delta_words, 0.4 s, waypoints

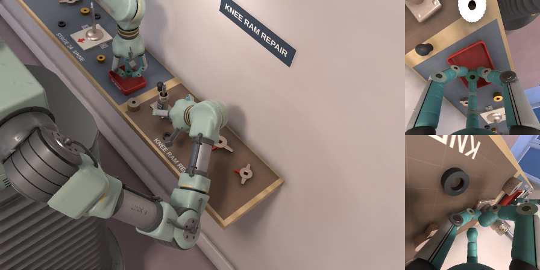R 28 985 827, -38 72 58, -41 -69 59, 17, tips 0 11 140, 16 10 109, -16 9 109. L -108 951 960, 0 100 0, -73 0 -69, 20, tips 0 18 146, 16 -9 146, -16 -9 146. Base. Camera 1814, 10 79 61, 99 -12 0

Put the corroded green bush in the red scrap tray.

R left 1 down 20 near 1 tipnear 2 open 16t500452518i500500501m500500500 L down 21 away 1 tipaway 0 close 14t500499499i499502499m501501499 B500500500
